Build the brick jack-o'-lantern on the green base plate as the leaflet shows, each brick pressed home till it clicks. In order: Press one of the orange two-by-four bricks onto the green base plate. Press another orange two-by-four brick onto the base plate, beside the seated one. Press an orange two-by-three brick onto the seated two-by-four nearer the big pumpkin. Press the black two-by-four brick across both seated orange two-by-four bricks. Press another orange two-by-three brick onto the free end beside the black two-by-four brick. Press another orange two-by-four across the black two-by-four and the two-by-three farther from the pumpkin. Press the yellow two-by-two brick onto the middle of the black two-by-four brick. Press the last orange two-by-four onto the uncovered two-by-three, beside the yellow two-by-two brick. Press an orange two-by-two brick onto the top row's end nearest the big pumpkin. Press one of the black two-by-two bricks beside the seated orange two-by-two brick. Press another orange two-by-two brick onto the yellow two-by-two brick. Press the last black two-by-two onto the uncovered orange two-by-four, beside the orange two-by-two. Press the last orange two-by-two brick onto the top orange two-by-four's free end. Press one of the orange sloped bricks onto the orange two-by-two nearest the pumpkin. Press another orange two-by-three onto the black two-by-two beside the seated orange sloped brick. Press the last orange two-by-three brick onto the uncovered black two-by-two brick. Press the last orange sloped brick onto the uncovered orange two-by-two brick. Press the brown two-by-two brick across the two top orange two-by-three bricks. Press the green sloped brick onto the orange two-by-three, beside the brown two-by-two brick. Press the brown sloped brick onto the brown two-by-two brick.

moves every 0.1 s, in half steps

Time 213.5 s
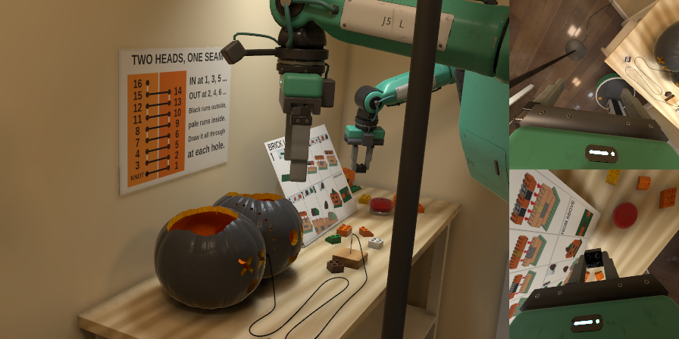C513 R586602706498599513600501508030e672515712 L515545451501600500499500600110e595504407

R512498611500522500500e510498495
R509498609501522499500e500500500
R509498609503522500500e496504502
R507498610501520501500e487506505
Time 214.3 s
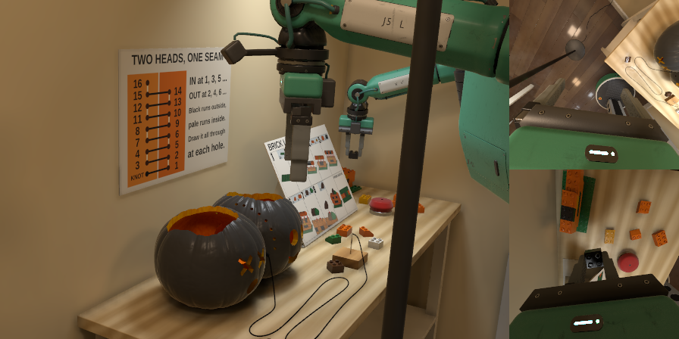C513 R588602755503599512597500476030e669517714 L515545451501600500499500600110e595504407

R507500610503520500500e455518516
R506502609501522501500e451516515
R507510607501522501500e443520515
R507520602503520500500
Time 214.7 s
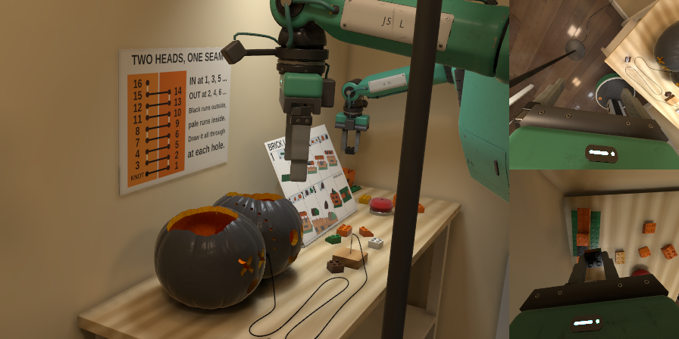C513 R590604779504599511592501460030e658521717 L515545451501600500499500600110e595504407

R505536586503520500500
R504550566501522499500
R503550541501522499500
R502542515503520500500
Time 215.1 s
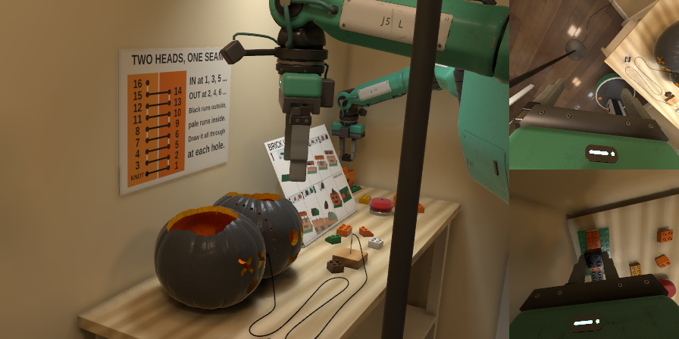C513 R590614792507599510584500446030e643525719 L515545451501600500499500600110e595504407

R503524503
hold
hold
hold
hold
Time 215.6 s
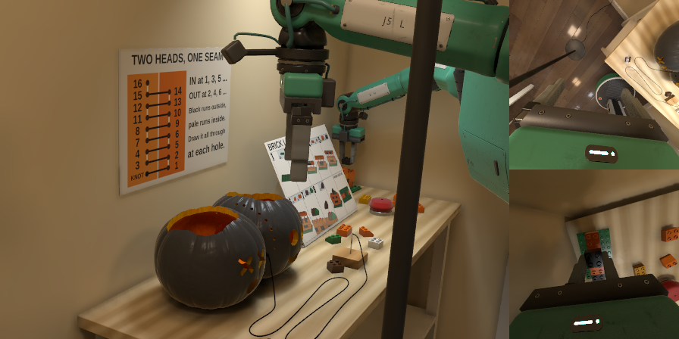C513 R590616792507599511583501444030e641526719 L515545451501600500499500600110e595504407

R500498497500502500500
hold
R500508497
R500520497499500499500
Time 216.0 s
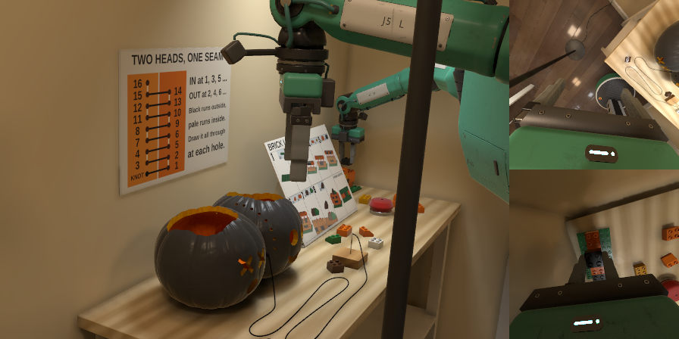C513 R590617792507599511582501443030e640526719 L515545451501600500499500600110e595504407

R498522496
R498520496
R500514497
R501508496
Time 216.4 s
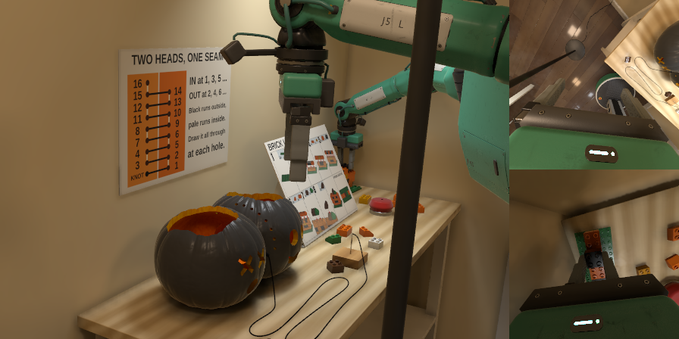C513 R589622792508599510582500443030e636528719 L515545451501600500499500600110e595504407

R501504496
R501504499
R501510499
R501516499
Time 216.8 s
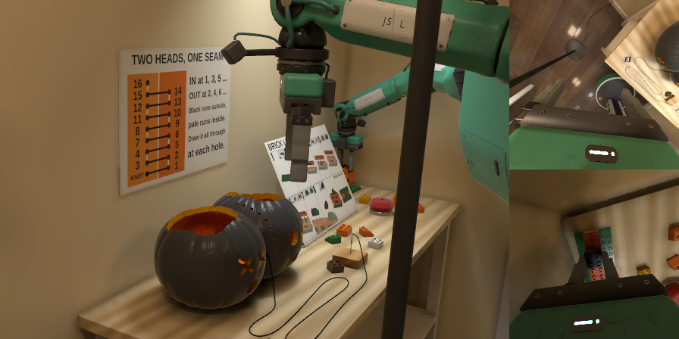C513 R589623792508599510582500443030e635528719 L515545451501600500499500600110e595504407

R501524499
R501530499
R501532499
R501530499
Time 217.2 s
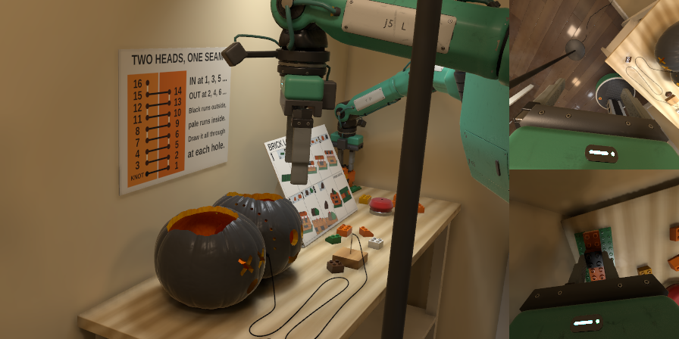C513 R589623792507599511582501442031e635529719 L515546449501600501499499600110e595504407

R501524499
R501518499
hold
hold
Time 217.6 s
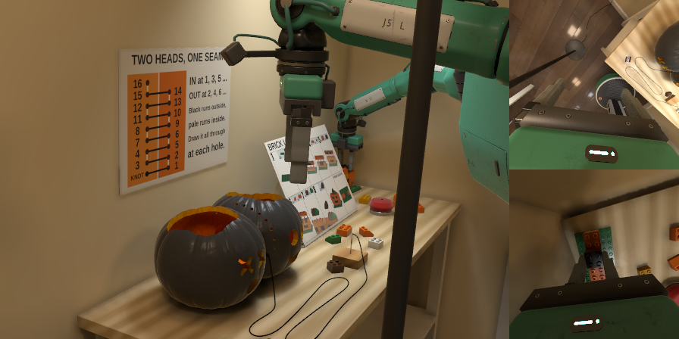C513 R589623792507599511582500442030e635528719 L515545450501600500499500600110e595504407

hold
hold
R501504499
R501494499
R501492499
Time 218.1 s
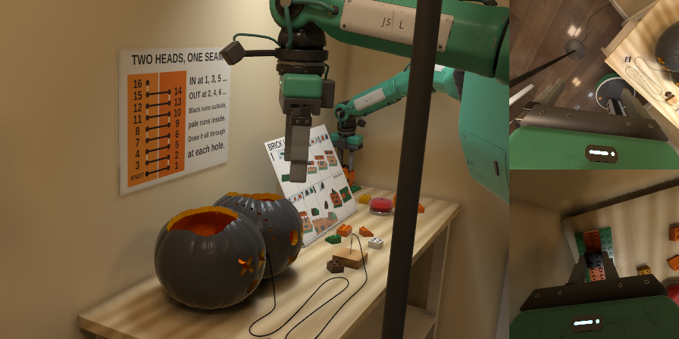C513 R589623792508599510582500443030e636528719 L515545451501600500499500600110e595504407

R503494497501502501500
hold
R503498497500500500500
R501502499
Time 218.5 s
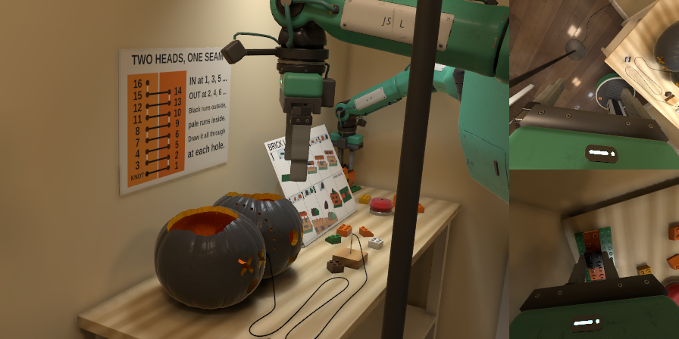C513 R589623792507599510582500442030e636528719 L515545451501600500499500600110e595504407

R501504499
R501508499
R501516499
R501520499
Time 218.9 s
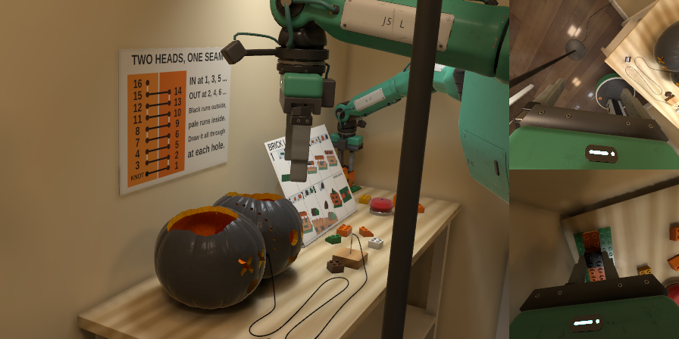C513 R589624792507599511582500442030e635528719 L515545451501600500499500600110e595504407

R501522499
R501524499
R501522499
R501516499
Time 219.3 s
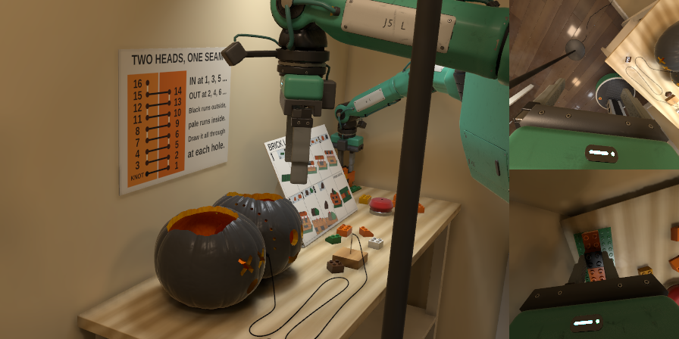C513 R589624792507599511582501442030e635529719 L515546450501600501499499600110e595504407

R501510499
hold
hold
hold
R501500501500500500500
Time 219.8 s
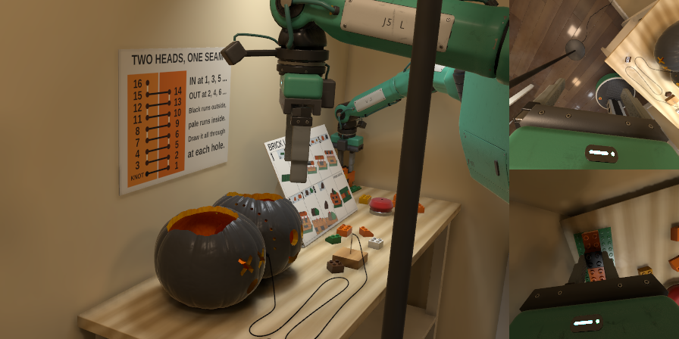C513 R589624792507599511582501442030e635528719 L515545450501600500499500600110e595504407

hold
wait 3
R501498499
hold
hold
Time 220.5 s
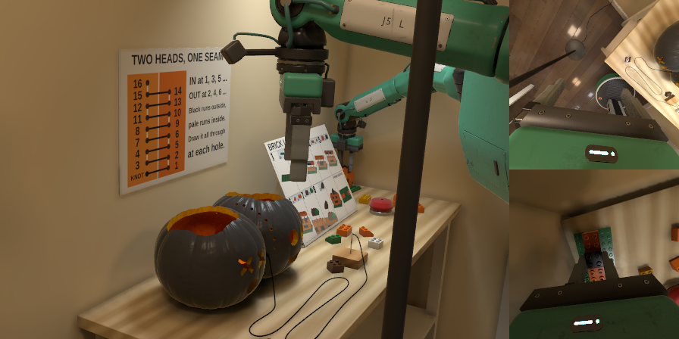C513 R589624792507599511582501442030e636528719 L515545451501600500499500600110e595504407

hold
R501498499500500500519
hold
hold
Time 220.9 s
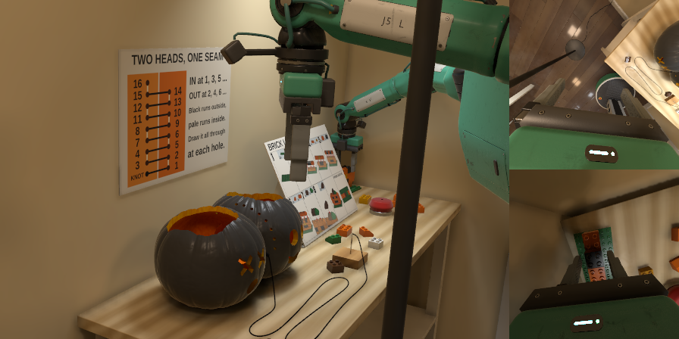C513 R589624792507599511582501442049e636528719 L515545451501600500499500600110e595504407

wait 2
R503498497
R501496496499500499500
R501478496
R507460493
R532452480499498501500
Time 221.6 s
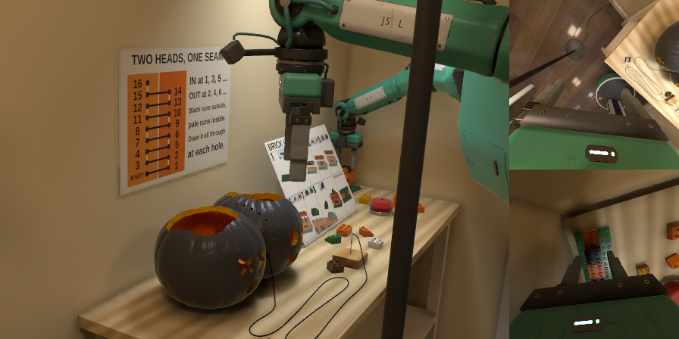C513 R590620791508599510582500442049e638527719 L515545451501600500499500600110e595504407

R557458465496496504500
R576484453496496504500
R584510444494494503500
R585526443494494503500e576476483
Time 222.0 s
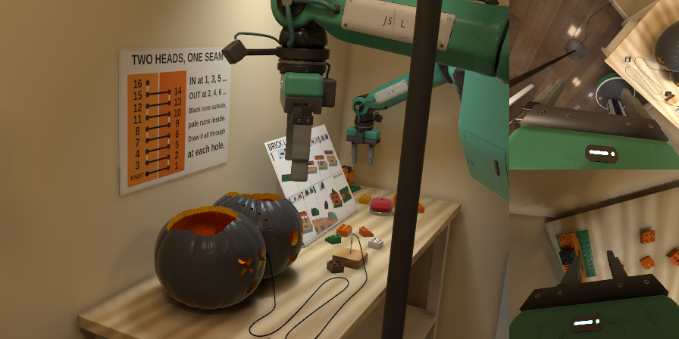C513 R605617782505600508584500445049e657519717 L515545451501600500499500600110e595504407

R583534446494496503500e571482479
R583538446494496503500
R581538447494494503500
R574536452493494505500
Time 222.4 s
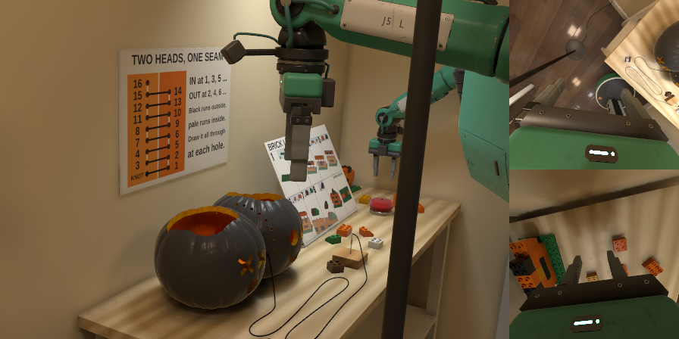C513 R622625770503600505586500449049e671515713 L515545451501600500499500600110e595504407

R563534458493494505500
R548532468494494503500
R533526479496496502500e520514494
R516514488496498502500e511512497
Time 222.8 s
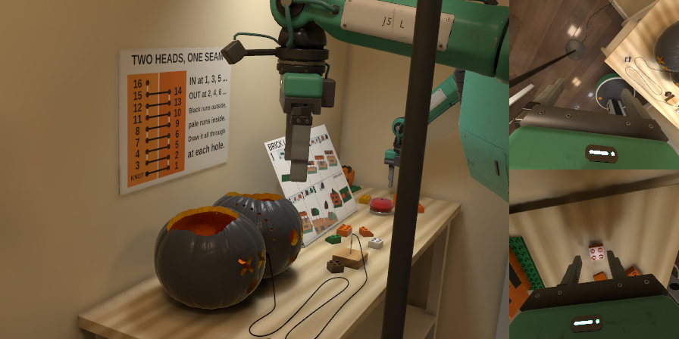C513 R633633763500600501588501452049e678515710 L515545451501600500499500600110e595504407

hold
R501498499500500500500
hold
R501500499
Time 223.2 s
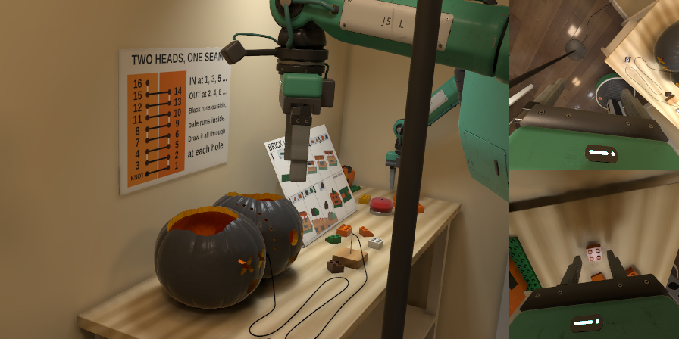C513 R633633763499600500588500452049e678516710 L515545451501600500499500600110e595504407

R500506497
R498516496
R500524497
R500526500
